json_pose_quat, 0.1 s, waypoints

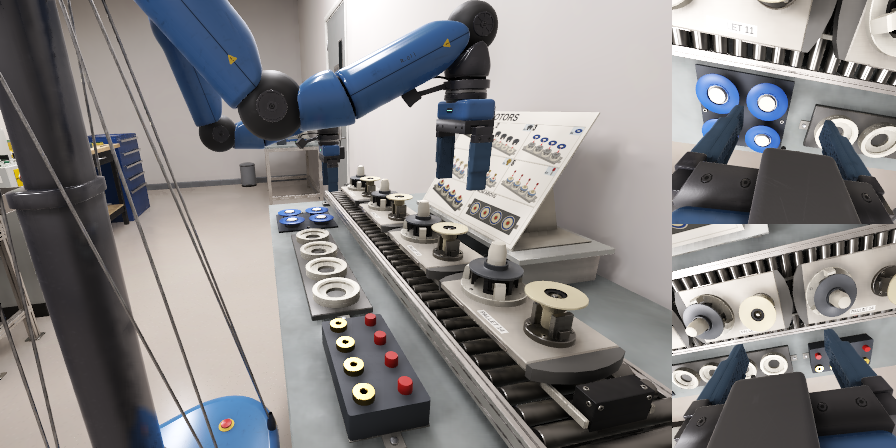R 599 -227 204, 0 0 -100, 0 -100 0, 94. L 468 308 93, 0 0 -100, 0 -100 0, 94. Base. Camera 282 -776 322, 17 93 -31, 98 -19 -3
{"right": {"position": [0.599, -0.227, 0.204], "rotation": [0.001, 1.000, 0.000, 0.000], "gripper": 0.094}, "left": {"position": [0.468, 0.308, 0.093], "rotation": [0.001, 1.000, 0.000, -0.002], "gripper": 0.094}, "base": [0.000, 0.000, 0.000]}

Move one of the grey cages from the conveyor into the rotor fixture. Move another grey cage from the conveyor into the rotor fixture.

{"right": {"position": [0.596, -0.229, 0.205], "rotation": [0.000, 1.000, 0.000, 0.001]}, "left": {"position": [0.466, 0.306, 0.095], "rotation": [0.000, 1.000, 0.000, 0.000]}}
